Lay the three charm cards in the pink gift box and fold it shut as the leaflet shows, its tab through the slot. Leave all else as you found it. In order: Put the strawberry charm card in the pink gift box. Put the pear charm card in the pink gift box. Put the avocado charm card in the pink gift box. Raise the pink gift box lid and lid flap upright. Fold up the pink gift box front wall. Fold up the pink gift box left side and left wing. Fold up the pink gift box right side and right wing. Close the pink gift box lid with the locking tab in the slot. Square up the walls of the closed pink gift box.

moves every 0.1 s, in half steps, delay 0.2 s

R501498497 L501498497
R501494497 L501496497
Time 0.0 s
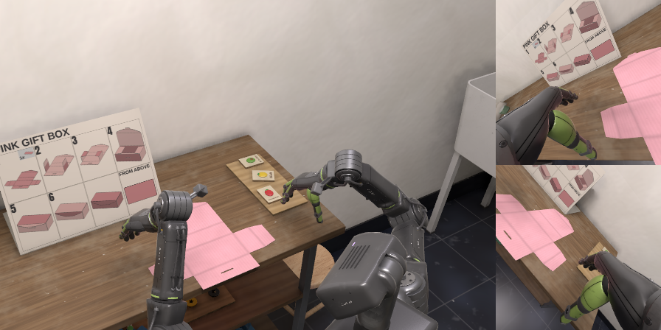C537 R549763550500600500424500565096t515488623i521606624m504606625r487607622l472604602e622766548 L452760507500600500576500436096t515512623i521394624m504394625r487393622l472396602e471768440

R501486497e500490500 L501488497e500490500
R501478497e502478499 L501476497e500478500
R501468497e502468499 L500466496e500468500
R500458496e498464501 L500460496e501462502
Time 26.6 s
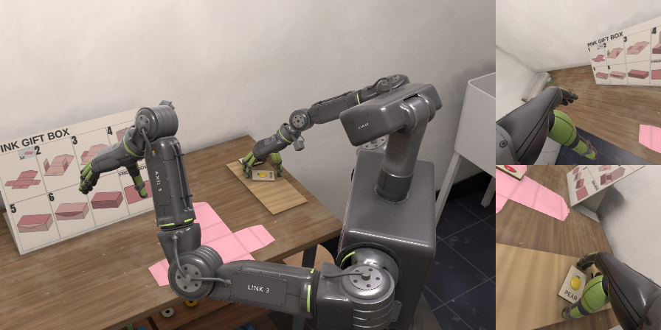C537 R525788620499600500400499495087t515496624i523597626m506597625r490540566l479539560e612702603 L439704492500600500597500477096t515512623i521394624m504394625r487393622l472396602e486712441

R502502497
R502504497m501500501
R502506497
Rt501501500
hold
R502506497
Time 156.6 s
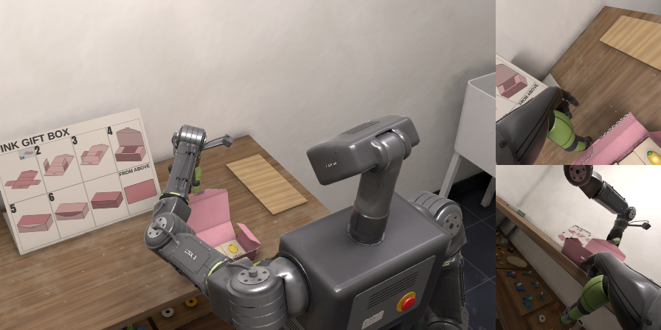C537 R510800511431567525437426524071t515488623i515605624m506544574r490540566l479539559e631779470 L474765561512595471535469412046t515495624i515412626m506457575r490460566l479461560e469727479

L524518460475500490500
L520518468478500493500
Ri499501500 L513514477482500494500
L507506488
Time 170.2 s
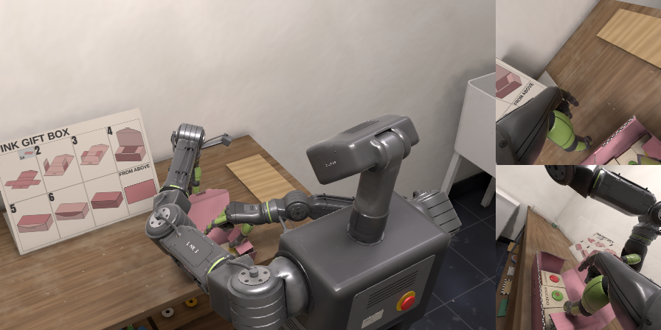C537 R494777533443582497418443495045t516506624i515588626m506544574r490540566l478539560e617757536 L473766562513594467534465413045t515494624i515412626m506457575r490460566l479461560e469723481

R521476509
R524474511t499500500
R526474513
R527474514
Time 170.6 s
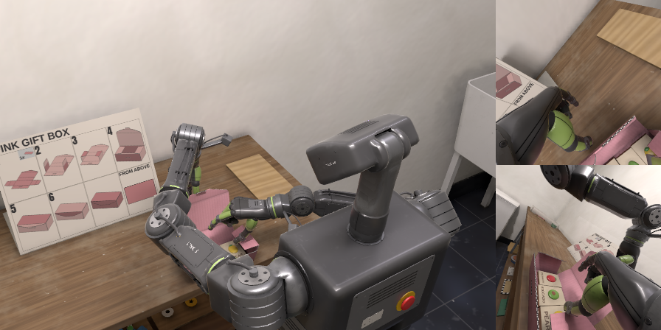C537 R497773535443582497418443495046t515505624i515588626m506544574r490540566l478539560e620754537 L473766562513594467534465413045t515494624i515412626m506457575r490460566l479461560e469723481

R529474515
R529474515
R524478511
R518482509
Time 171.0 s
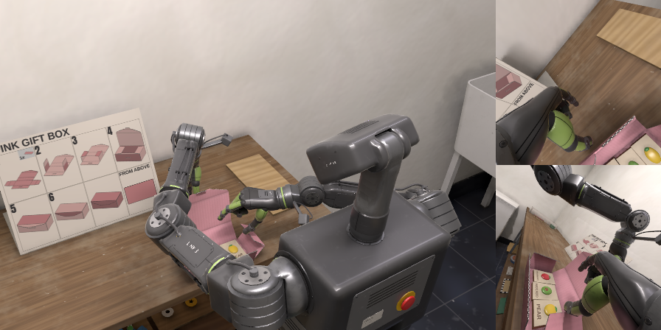C537 R504768539443582497418443496045t515505624i515588626m506544574r490540566l478539560e626749540 L473766562513594467534465413045t515494624i515412626m506457575r490460566l479461560e469723481

R510490503
hold
hold
R510502503
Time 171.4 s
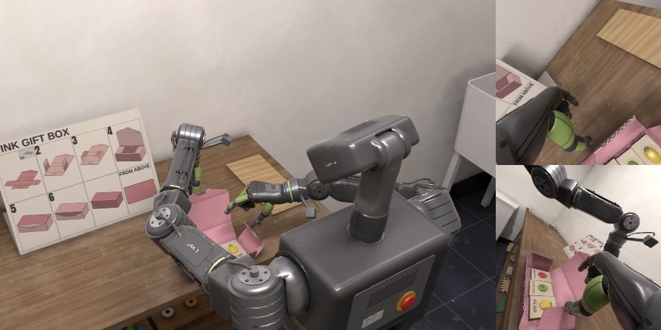C537 R507765541443582497418443496045t515505624i515588626m506544574r490540566l478539560e630745541 L473766562513594467534465413045t515494624i515412626m506457575r490460566l479461560e469723481

R521508509
R523518510
R515526507
R503526500
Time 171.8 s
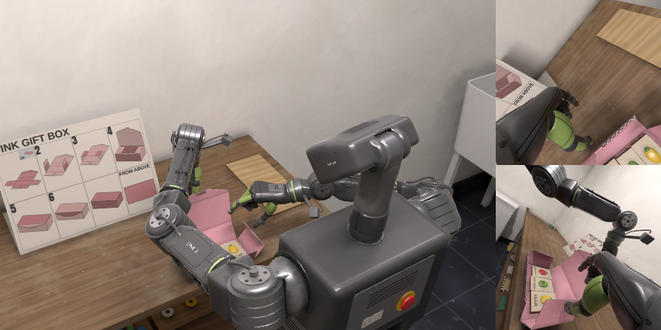C537 R510767543443582497418443496045t515505624i515588626m506544574r490540566l478539560e633743541 L473766562513594467534465413045t515494624i515412626m506457575r490460566l479461560e469723481

R491518493
R483508486
R478500486
R475498483t501500500
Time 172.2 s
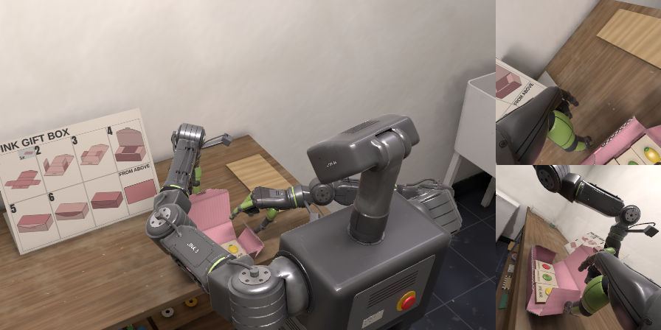C537 R510772543443582497418443496045t515505624i515588626m506544574r490540566l478539560e634744540 L473766562512594467534465413045t515494624i515412626m506457575r490460566l479461560e469723481

R475496483
R476498482
R476500482
R480502484
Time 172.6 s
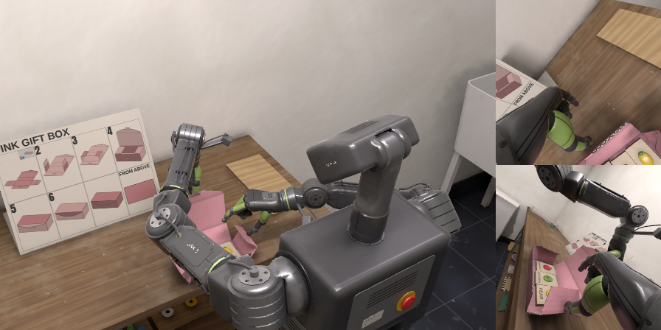C537 R505772540443582497418443495045t515505624i515588626m506544574r490540566l478539560e629748540 L473766562512594467534465413045t515494624i515412626m506457575r490460566l479461560e469723481

R483500486
R492494494
R501486498
R506478502
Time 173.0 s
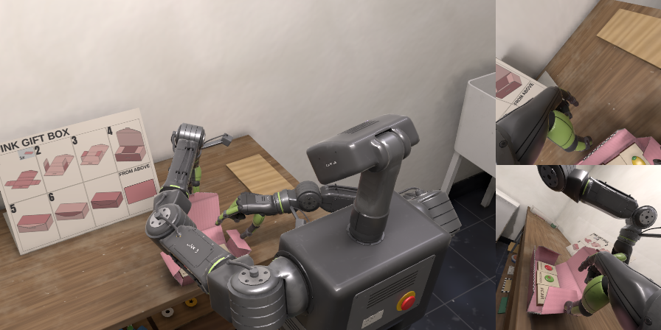C537 R501772537443582496418443495045t515506624i515588626m506544574r490540566l478539560e624751539 L473766562513594467534465413045t515494624i515412626m506457575r490460566l479461560e469723481

R510472503
R513468505
R516466505
R515470507
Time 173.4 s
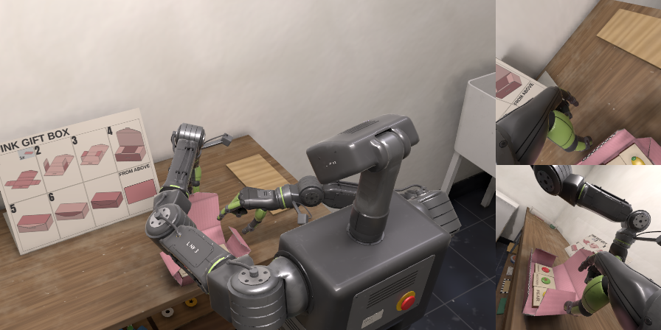C537 R503768539443582497418443495045t515506624i515588626m506544574r490540566l478539560e625750540 L473766562513594467534465413045t515494624i515412626m506457575r490460566l479461560e469723481

R513474505502498501500
R509484502
hold
hold
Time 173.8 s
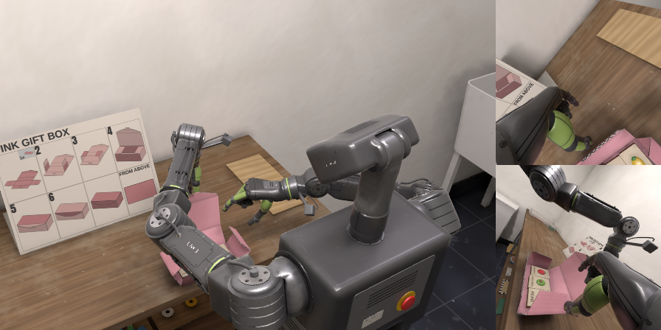C537 R506762540443582497418443495045t515506624i515588626m506544574r490540566l478539560e629745541 L473766562513594467534465413045t515494624i515412626m506457575r490460566l479461560e469723481

R507502495499502504500t500493500i500507500 L497480500t500493500i500505500
R513506493500504510500t500483499i500515499e523500490 L496458502t500487500i500511500
R523512487500506520500 L494434501508500503500t500488500i500512500
R530518481499506527500t500490498i501509498 L489418494516500505500t500499500i500503500
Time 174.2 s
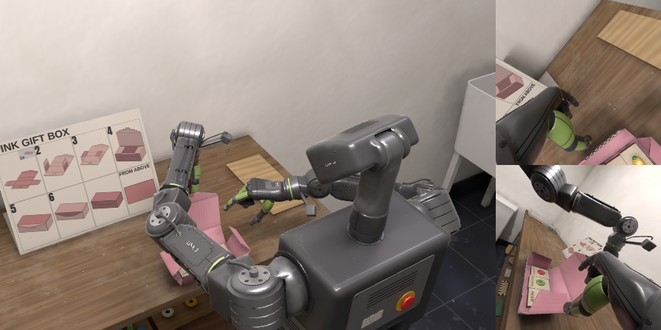C537 R506762540442581497419441495048t515504625i515590626m506544574r490540566l478539560e630745541 L473765562513594467534465413043t515493624i515413626m506457575r490460566l479461560e470722481

R526524477499504530500t500497499 L486412476524502508500t500493499i500508499m500500499r500500499l500500499e449482465
R516528477499504530500 L489422453527502508500t500499500i500504500m500499500l501500500
R508524483500504523500i500501500 L501452424519500505500t500497500m500499500l501500500
R503514487500500516500 L515482403509498502500t500496500i500505499m499500500l500500501
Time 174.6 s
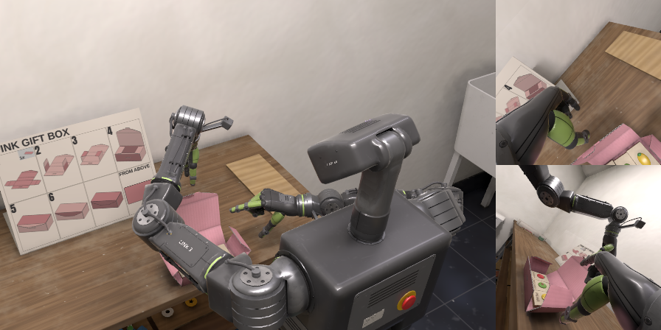C537 R512767537425567499433425499071t515488623i516605624m506544574r490540566l478539560e639744537 L471746560507598480535479409025t515481624i515426625m506457574r490460566l479461559e463717477

R500506490 L523496393502498501500t501483497i502517496m500500497r500499498l500500498
L525504393500498500500t500497500i500504500m500501500r499500500l499500500
L526526406498498499500t500504501i499494501m500500501
L522552423498498499500m500500502l500500501e481534447
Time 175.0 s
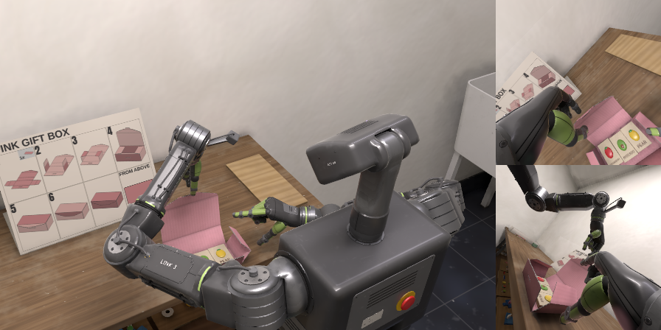C537 R513770535419559499441419499072t515488623i516606624m506544574r490540566l478539560e639741539 L474742540504599488536487408009t515471623i516437623m506456572r490459565l479461559e451722462

L518574441r500500501e488542447
L516590454e495546451
L511590470
L506582482
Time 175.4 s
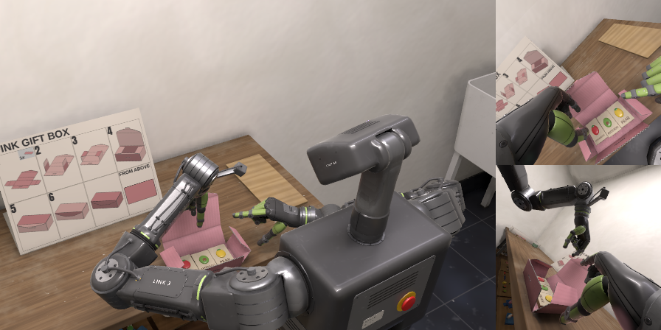C537 R513770535419559499441419499072t515488623i516605624m506544574r490540566l478539560e639741539 L479755524504599488537487408021t515478624i515428625m506456574r490460566l478461560e446730450

L503576492
L500570500
L499562502
L500550500
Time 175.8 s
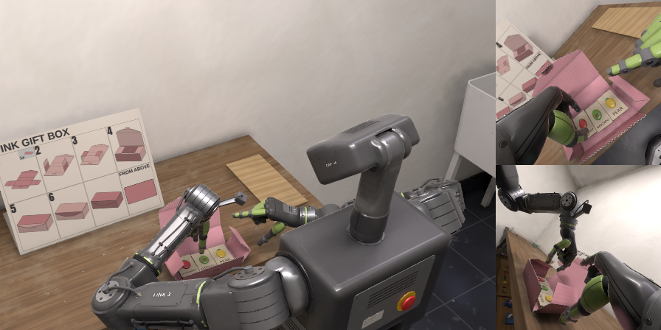C537 R513770535419559499441419499072t515488623i516605624m506544574r490540566l478539560e639741539 L480774521505599487537486408022t515479624i515428625m506456574r490460566l478461560e447739442

L501536498
L500524497
L501510498
hold
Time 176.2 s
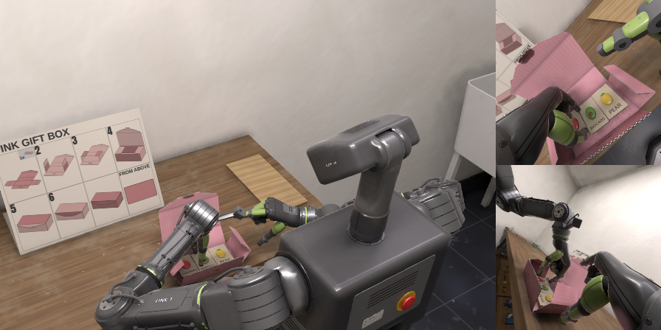C537 R513770535419559499441419499072t515488623i516605624m506544574r490540566l478539560e639741539 L480784522505599487537486408022t515479624i515428625m506456574r490460566l478461560e449744439

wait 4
L500496497
hold
hold
hold
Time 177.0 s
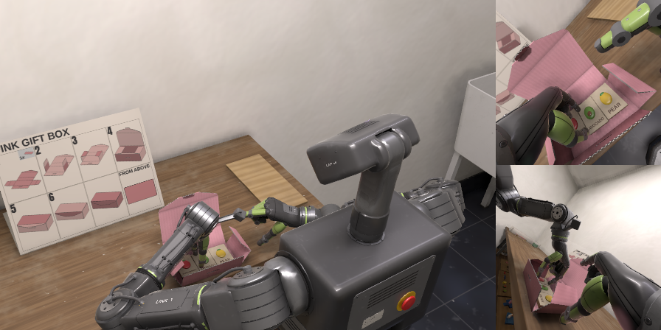C537 R513770535419559499441419499072t515488623i516605624m506544574r490540566l478539560e639741539 L480785522505599487537486408022t515479624i515428625m506456574r490460566l478461560e449744439

L501502498
L501506498
L501510498
L500512497
L500512497
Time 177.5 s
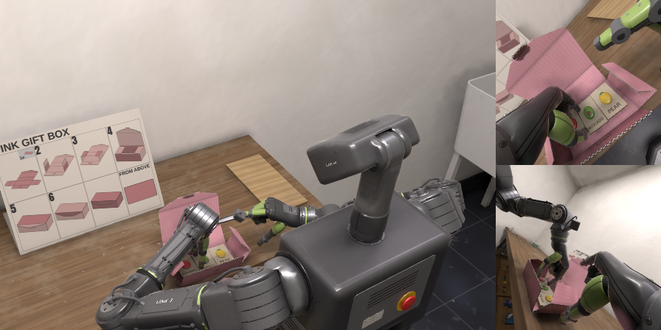C537 R513770535419559499441419499072t515488623i516605624m506544574r490540566l478539560e639741539 L480786522505599487537486408022t515479624i515428625m506456574r490460566l478461560e449745439

L500514497
L501514496i500498501
Li500496502
hold
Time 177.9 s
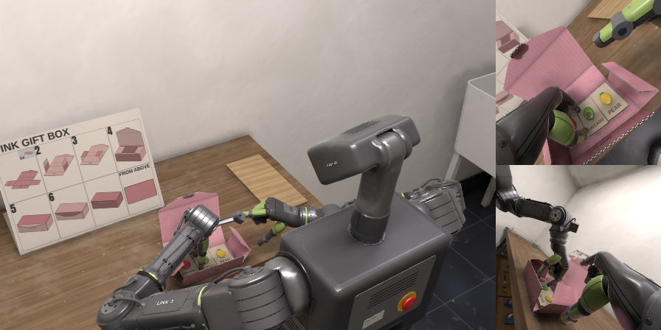C537 R513770535419559499441419499072t515488623i516605624m506544574r490540566l478539560e639741539 L480787522504599489537488408020t515479624i515431624m506456574r490460566l478461560e450745438

Li499494502
hold
L502516494i499493501
Li500492501
R493504499499500504500 L501516493
R482514496499500512500 Li500491501
R474516497499498517500 Li499490501
R470510497499492517500 L502514494
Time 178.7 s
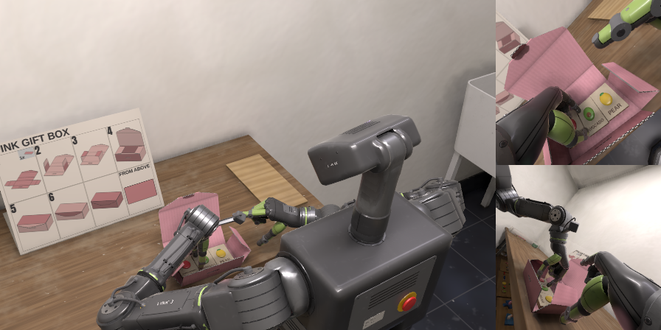C537 R513770535419559499441419499072t515488623i516605624m506544574r490540566l478539560e638741540 L480787522504599489537489408020t515479624i515431625m506456574r490460566l478461560e450745438

R468498495499484517500 Li499489501
R468486495499478514500
R468482493499476512500
R466486491498480509500 Li499489502
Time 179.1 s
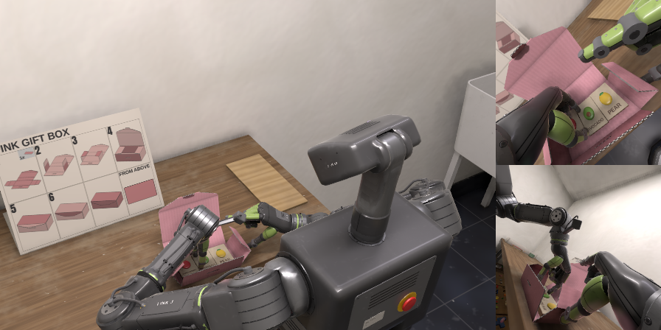C537 R506772534412547493453412496072t515488623i516605624m506544574r490540566l478539560e629743543 L480787522504599489537488408021t515479624i515430625m506456574r490460566l478461560e450746438

R464494487498486506500 Li499488502
R467502484
R470508484 Li499487501
R475510486
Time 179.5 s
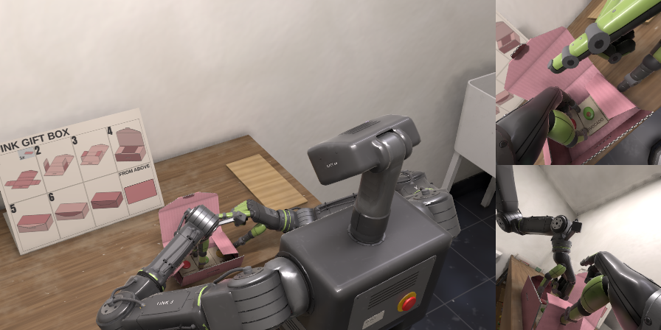C537 R498769531411541479460409491072t515487623i516605624m506544574r490540566l478539560e618741547 L480787522504599489537488408021t515479624i515430625m506456574r490460566l478461560e450745438

R485508490 L501514496i499487501
Rt501503501
L500514497i500488501
R492508497
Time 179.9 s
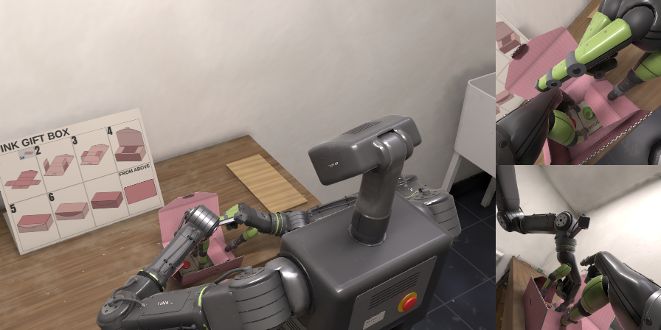C537 R494770529411541479460409490073t514486622i516605624m506544574r490540566l478539560e614743546 L480787522504599489537488408022t515479624i514427625m506456574r490460566l478461560e450745438

R502504501t502503501
R514498508 Li500489501
R527490514500504503500 Li500489501
R543486516501508498500t502501500
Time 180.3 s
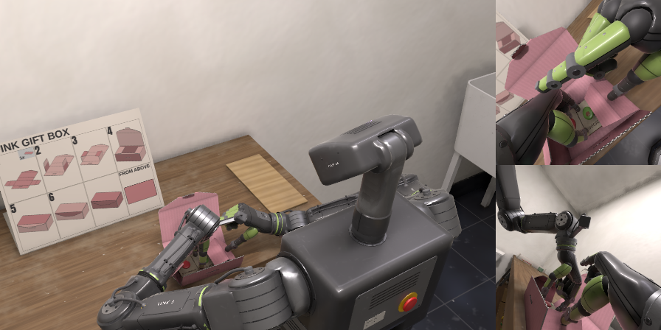C537 R494770529412542479459409490072t514488623i516605624m506544574r490540566l478539560e614743546 L480787522504599489537488408022t515479624i515427625m506456574r490460566l478461560e450745438

R553488514500518490500t501500500 L501512496
R555492508502528481500t500498500
R547496499503526477500t499498500e576512465
R532494492503518480500 Li499489501
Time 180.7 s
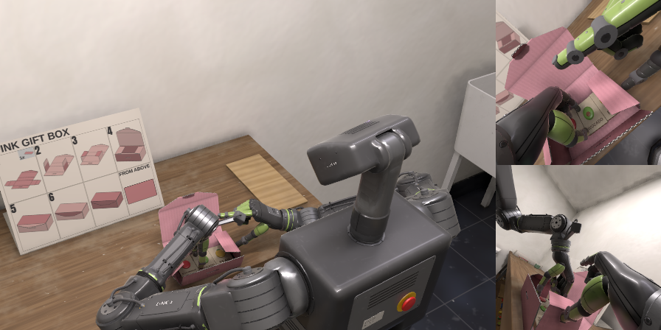C537 R502768533412545485456411493070t516490623i516605624m506544574r490540566l478539560e625741545 L480786522504599489537488408022t515479624i515427625m506456574r490460566l478461560e450745438

R518496494501514483500
R518498494501510486500
R518496494502504491500 L498514496i499490501
hold
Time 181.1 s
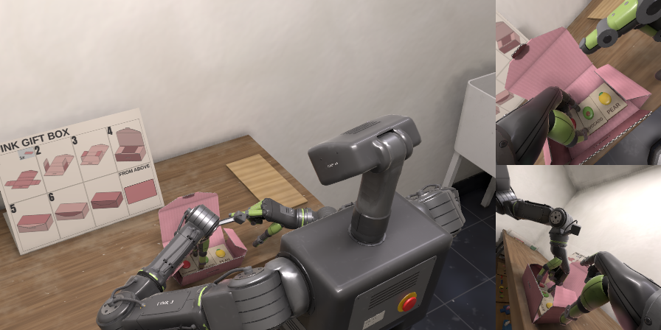C537 R510768532419558500442419501072t515488623i516605624m506544574r490540566l478539560e638747536 L480786522504599489537488408022t515479624i515427626m506456574r490460566l478461560e450745438

hold
hold
Li499491501
hold
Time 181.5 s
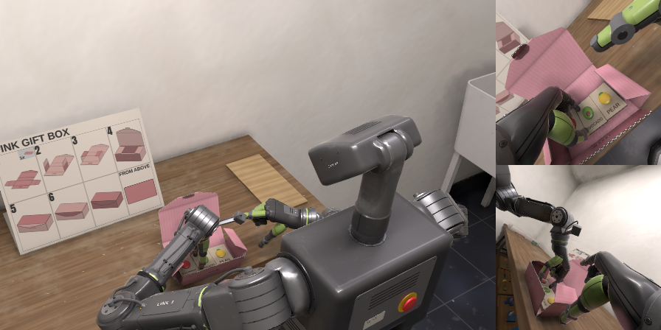C537 R513768532421561502439421501072t515488623i516605624m506544574r490540566l478539560e641752530 L480786522504599489537488408022t515479624i515427626m506456574r490460566l478461560e450745438

R497500500
hold
Li499491500
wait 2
R506504489501502498500 L500486497
R517512475500504497500 L500456497
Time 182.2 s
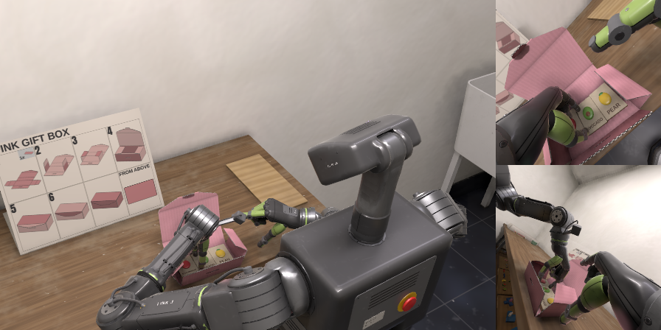C537 R512768532421561502439421501072t515488623i516605624m506544574r490540566l478539560e641752530 L480787522504599489537488408022t515479624i515427625m506456574r490460566l478461560e450745438

R531522453500506497500 L498418499i500501500
R543530435501508498500 L500392497498500499500i501507500
R544538428501510496500 L500384500496500499500i501508500
R534542427501512496500 L497386508496500499500
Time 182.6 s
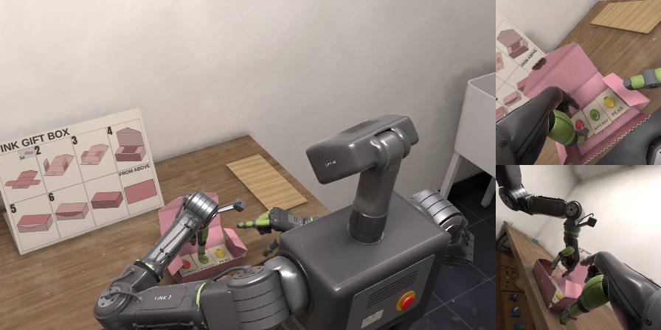C537 R517772525422562504438422504072t515488623i516605624m506544574r490540566l478539560e644762516 L479774522505599488537487408025t515479624i514421626m506456574r490460566l478461560e448742441

R505550438501516496500 L489392524e496440550
R475556447498518496500 L482400542498502499500
R450562456498520496500 L474426563496504499500
R440560463499522494500 L470454581496504499500
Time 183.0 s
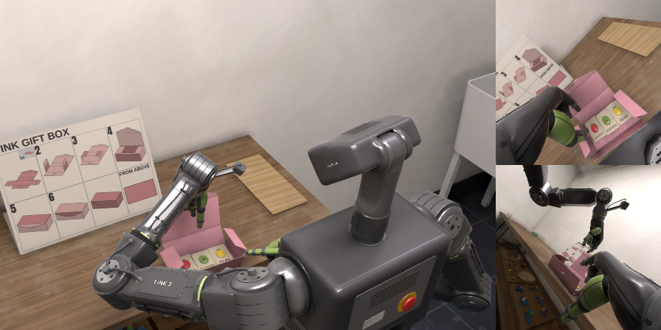C537 R521783510424564512436424510072t515488623i516605624m506544574r490540566l478539560e648770489 L478750526506599486537485408022t515479624i515427626m506456574r490460566l478461560e446731450

R443552473499518494500 L469482595494506498500
R450540483500514497500 L468502602494506498500
R457528497500510500500 L469522598491504498500
R465520503500508500500 L471538586488504499500
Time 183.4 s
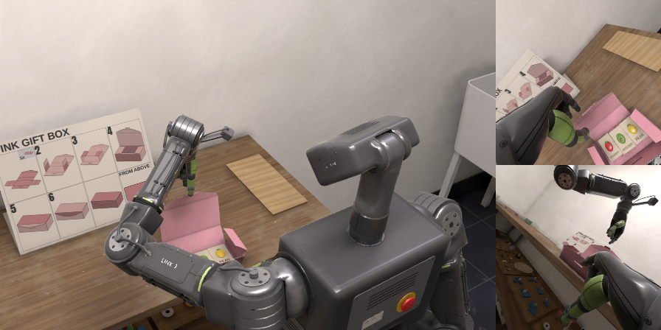C537 R510794504429567521436425519072t515488623i516605624m506544574r490540566l478539560e632778463 L472741541507598482533480408022t515479624i515427626m506456574r490460566l478461560e451721464

R476514504500506500500 L478562557484502498500
R486508502 L488584529481500495500
R493502499 L497584508482500496500
L501568496487500497500
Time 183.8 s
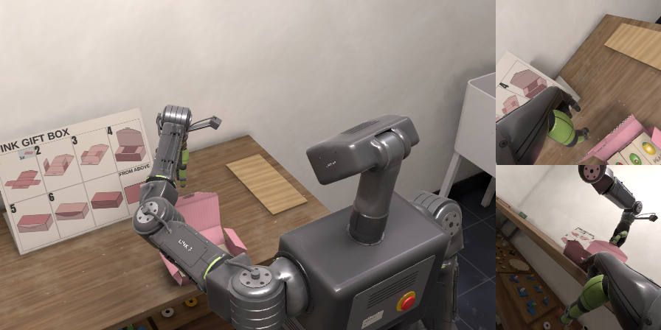C537 R501799504430567526437426523072t515488623i516605624m506544574r490540566l478539560e622779459 L465752560511594469530467410022t515479624i515427626m506456574r490460566l478461560e464716478

L501540496494500498500
hold
hold
hold
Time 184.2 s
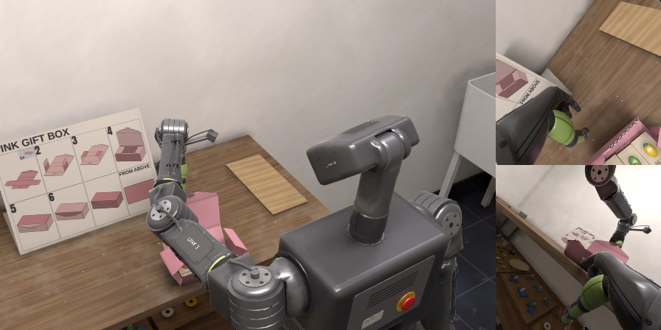C537 R500799504430567526437425523072t515488623i516605624m506544574r490540566l478539560e621780459 L465764560513591461528459413022t515479624i515427626m506456574r490460566l478461560e470718483

hold
hold
R504498498
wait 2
R503498500
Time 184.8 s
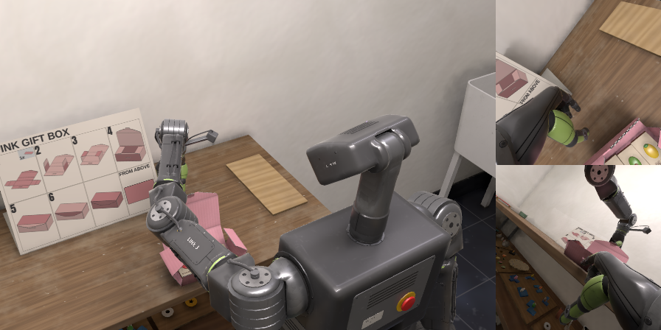C537 R501799504430567526437426523072t515488623i516605624m506544574r490540566l478539560e621780459 L465764560513591461529459413022t515479624i515427626m506456574r490460566l478461560e470718483

hold
L502498497t500505500i500496499
R498496503 L503500492t500516500i500485499
R497496508 L506502489i500486500
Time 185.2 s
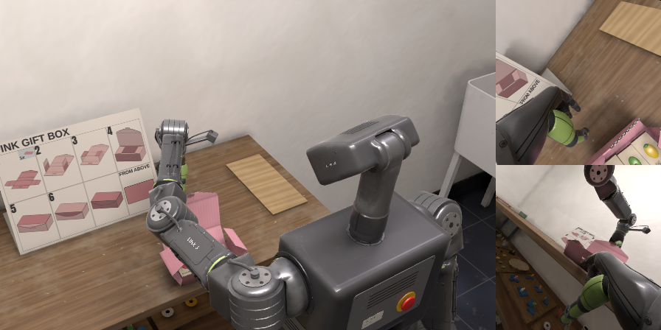C537 R501799504430567526437426523072t515488623i516605624m506544574r490540566l478539560e621780459 L465764560513591461529459413022t515479624i515427626m506456574r490460566l478461560e470718482

R497496510 L508504483499500502500
R498498509 L513502477
R499498504 L517500472496498499500
L516498470494498498500e484506485
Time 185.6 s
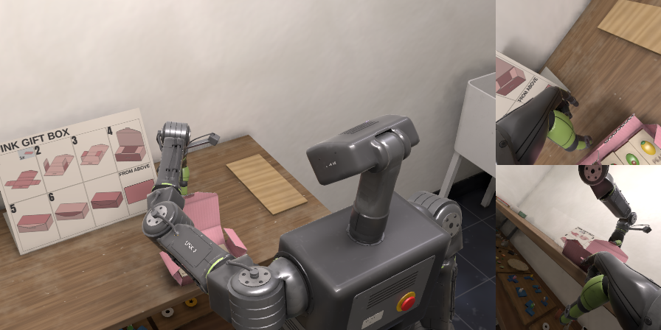C537 R500799506430567526437425523072t515488623i516605624m506544574r490540566l478539560e620780460 L466765557512591461529459413045t515494624i515412626m506456574r490460566l478461560e468721481

L517496468494500498500
L519496466492500497500
L517498468491500495500
L517502468490500497500
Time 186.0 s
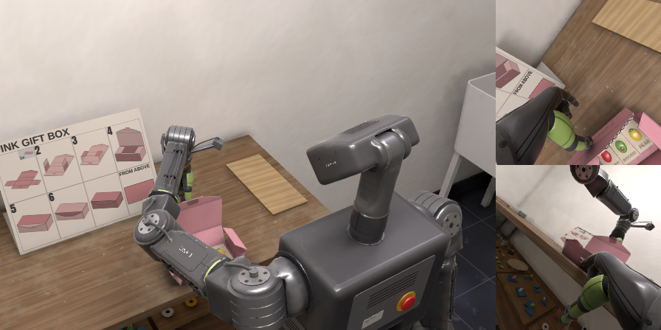C537 R500799506430567526437425523072t515488623i516605624m506544574r490540566l478539560e620780461 L470765551514589458529455415045t515495624i515412626m506456574r490460566l478461560e464723477

L517506468490500497500
L519510469488500496500
L518512471488500496500
L517514472488500496500
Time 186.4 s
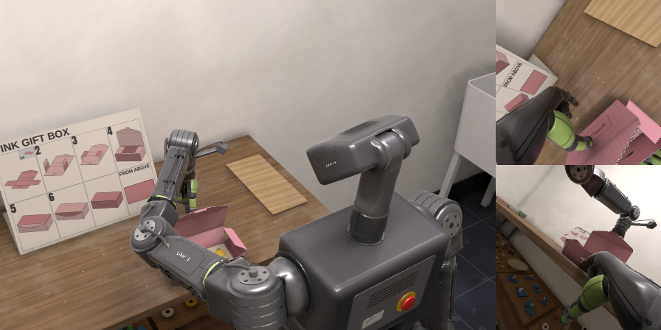C537 R500799506430567526437425523072t515488623i516605624m506544574r490540566l478539560e620780461 L474766544516586451528448419045t515495624i515412626m506456574r490460566l478461560e462726474

L514518473487500495500
L514520473488500496500
L515522474491500498500
L514522475494500498500
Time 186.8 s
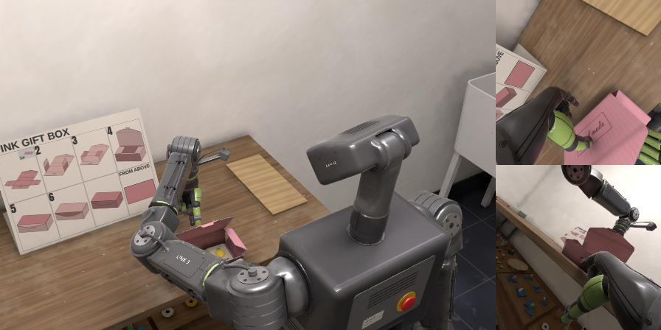C537 R500799506430567526437426523072t515488623i516605624m506544574r490540566l478539560e620780461 L477770537520580443526440425045t515495624i515412626m506456574r490460566l478461560e462728473

L512518479
L508512483
L505508491
L502502497
